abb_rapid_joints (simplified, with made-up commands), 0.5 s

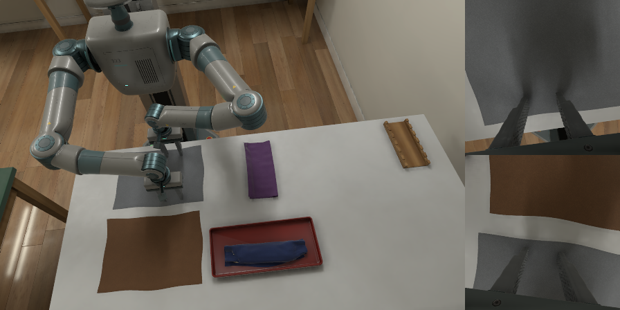R joints 88 4 -94 85 -92 85 -98, 588 93 874, 0 0 -100, -1 -100 0, 52. L joints 95 28 -105 138 84 -78 109, 385 95 874, 0 0 -100, -1 -100 0, 50. Torso joints 662. Base. Camera 1058 342 1934, -51 0 -86, 10 99 -6
T_ROB_R: MoveAbsJ [88.3,3.7,-94.4,84.9,-91.6,85.4,-98.0], v10, fine, tool0;
T_ROB_R: g_MoveTo 52.3;
T_ROB_L: MoveAbsJ [95.4,28.2,-105.0,138.0,83.9,-78.3,109.2], v10, fine, tool0;
T_ROB_L: g_MoveTo 50.4;
Set_torso [662.4];
Set_base [0.0,0.0,0.0];

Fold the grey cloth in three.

T_ROB_R: MoveAbsJ [88.2,4.0,-94.5,85.1,-91.8,85.2,-98.0], v10, fine, tool0;
T_ROB_R: g_MoveTo 43.6;
T_ROB_L: MoveAbsJ [95.1,27.8,-105.1,137.6,83.5,-78.2,109.2], v10, fine, tool0;
T_ROB_L: g_MoveTo 42.3;
Set_base [-0.1,0.0,0.0];
